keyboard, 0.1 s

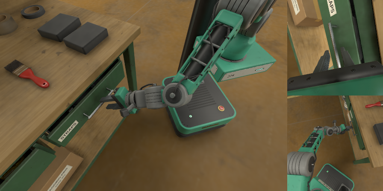R -177 558 330, -81 54 23, -47 -84 28, 34. Camera 629, -1 83 55, 100 2 0

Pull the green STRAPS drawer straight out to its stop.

> a6 f4 w2
